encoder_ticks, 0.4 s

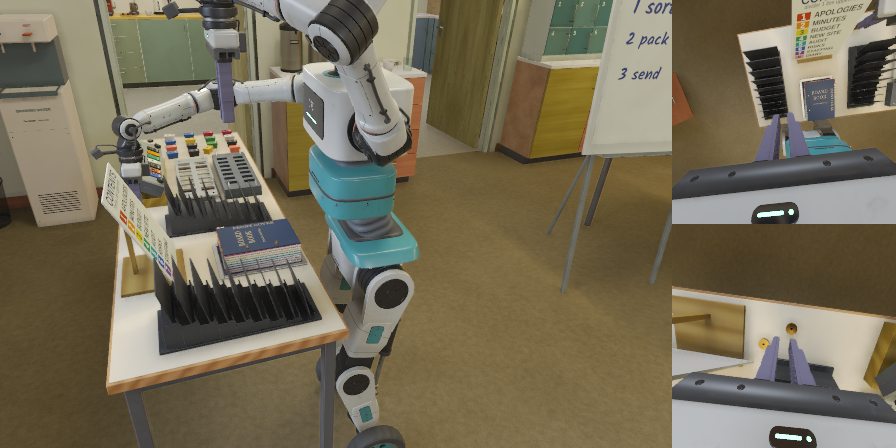R joints 83 25 -94 53 -87 77 24, 617 -214 881, 4 9 -100, 5 -100 -9, 18. L joints 150 31 -111 95 -40 100 -118, 361 146 1267, 0 1 -100, 6 -100 -1, 14. Torso joints 400. Base. Camera 425 1107 1540, -26 -83 -49, -96 29 3
2992,2337,980,2649,1055,2919,2325,18,3750,2405,785,3125,1588,3190,702,14,400,0,0,2048

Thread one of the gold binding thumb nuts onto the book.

2956,2264,955,2529,1025,2896,2276,18,3750,2405,786,3125,1589,3190,702,14,400,0,0,2048
